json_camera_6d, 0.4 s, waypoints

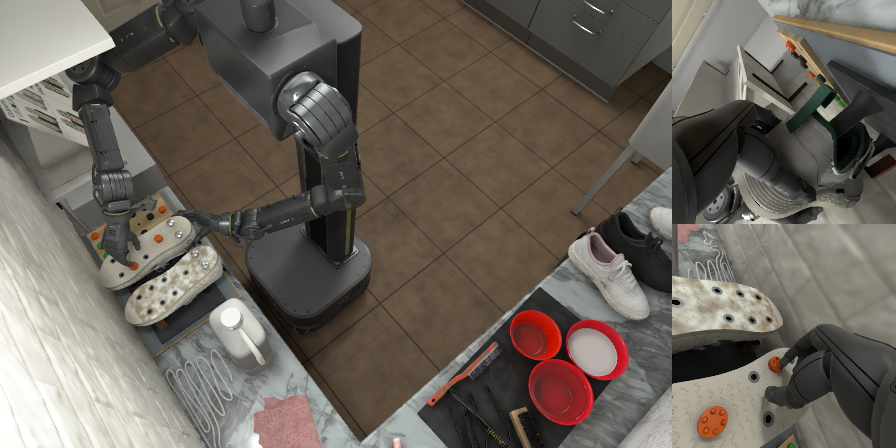R -512 79 1197, 4 46 89, -26 86 -43, 18, tips 13 18 105, 13 61 106, 5 37 62, -8 34 55, -18 33 50. L -428 29 1297, -78 50 -37, 62 69 -37, 66, tips 14 8 104, 18 -69 106, 4 -72 106, -10 -74 103, -21 -70 92. Base. Camera 1271, 0 -49 -87
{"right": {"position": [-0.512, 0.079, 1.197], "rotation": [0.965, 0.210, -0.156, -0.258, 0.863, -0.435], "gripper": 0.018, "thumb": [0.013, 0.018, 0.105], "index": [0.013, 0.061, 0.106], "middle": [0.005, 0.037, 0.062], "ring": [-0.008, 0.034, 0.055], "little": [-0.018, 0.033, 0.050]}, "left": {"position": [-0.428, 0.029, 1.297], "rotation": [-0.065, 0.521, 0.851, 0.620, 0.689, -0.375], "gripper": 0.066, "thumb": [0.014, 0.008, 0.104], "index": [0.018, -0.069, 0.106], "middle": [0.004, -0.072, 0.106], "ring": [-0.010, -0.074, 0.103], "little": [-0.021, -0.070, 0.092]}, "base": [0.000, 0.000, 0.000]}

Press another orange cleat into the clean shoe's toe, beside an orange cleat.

{"right": {"position": [-0.562, 0.034, 1.199], "rotation": [0.864, 0.431, -0.259, -0.502, 0.775, -0.384], "gripper": 0.019, "thumb": [0.013, 0.018, 0.105], "index": [0.012, 0.061, 0.106], "middle": [0.005, 0.037, 0.061], "ring": [-0.008, 0.034, 0.055], "little": [-0.017, 0.033, 0.050]}, "left": {"position": [-0.430, 0.029, 1.297], "rotation": [-0.052, 0.526, 0.849, 0.618, 0.685, -0.386], "gripper": 0.051, "thumb": [0.008, -0.025, 0.105], "index": [0.018, -0.050, 0.102], "middle": [0.005, -0.058, 0.103], "ring": [-0.010, -0.069, 0.103], "little": [-0.021, -0.068, 0.092]}, "base": [0.000, -0.001, -0.001]}
